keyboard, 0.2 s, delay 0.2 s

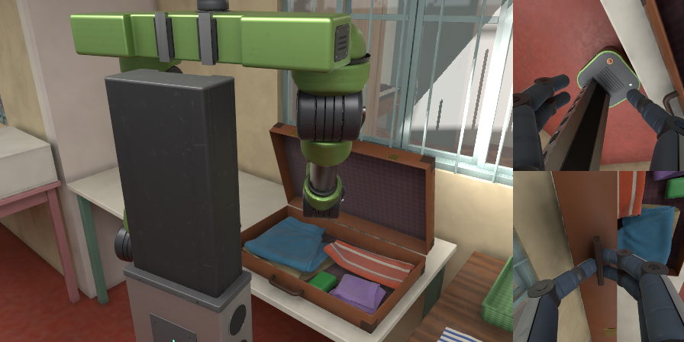R 270 465 1359, 15 96 23, -64 27 -72, 2, tips 0 -9 142, 12 10 145, -12 10 145. L -141 747 1211, -16 98 -11, 97 18 17, 69, tips 0 44 145, 12 -43 147, -12 -42 146. Base. Camera 1699, -1 39 92, 100 2 0

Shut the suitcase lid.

R> a6 f3 s6 i1 l1 x2
